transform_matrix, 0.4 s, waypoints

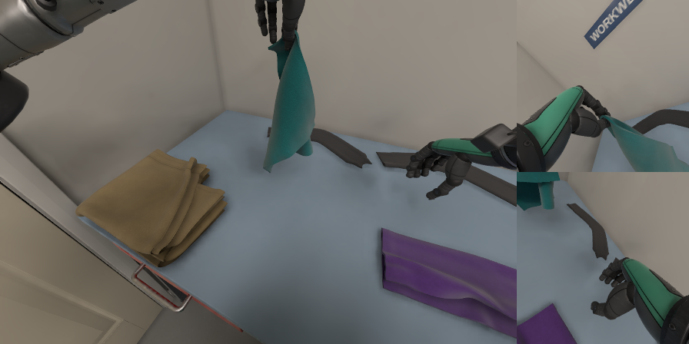R 524 -287 910, 1 9 -100, 98 19 3, 46, tips 15 17 125, 21 77 126, 4 78 125, -13 77 121, -28 80 109. L 617 19 1158, 52 -2 -86, -85 4 -52, 0, tips 16 -38 125, 21 -52 126, 8 -50 125, -12 -47 122, -28 -49 109. Base. Head 8 30. Camera 184 13 1221, 73 12 -67, 14 -99 -3
right matrix: -0.188 0.982 0.009 0.524 0.978 0.186 0.089 -0.287 0.085 0.026 -0.996 0.910; gripper: 0.046; thumb: 0.015 0.017 0.125; index: 0.021 0.077 0.126; middle: 0.004 0.078 0.125; ring: -0.013 0.077 0.121; little: -0.028 0.080 0.109
left matrix: -0.040 -0.854 0.518 0.617 -0.999 0.036 -0.017 0.019 -0.004 -0.518 -0.855 1.158; gripper: 0.000; thumb: 0.016 -0.038 0.125; index: 0.021 -0.052 0.126; middle: 0.008 -0.050 0.125; ring: -0.012 -0.047 0.122; little: -0.028 -0.049 0.109
base: 0.000 0.000 0.000
head: 0.139 0.523

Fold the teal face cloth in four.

right matrix: -0.188 0.982 0.009 0.524 0.978 0.186 0.089 -0.287 0.086 0.025 -0.996 0.910; index: 0.020 0.078 0.125; ring: -0.013 0.077 0.122; little: -0.028 0.079 0.109
left matrix: -0.088 -0.849 0.522 0.605 -0.996 0.080 -0.039 0.003 -0.009 -0.523 -0.852 1.158; thumb: 0.021 -0.083 0.098; index: 0.018 -0.024 0.111; middle: 0.005 -0.038 0.118; ring: -0.012 -0.046 0.122
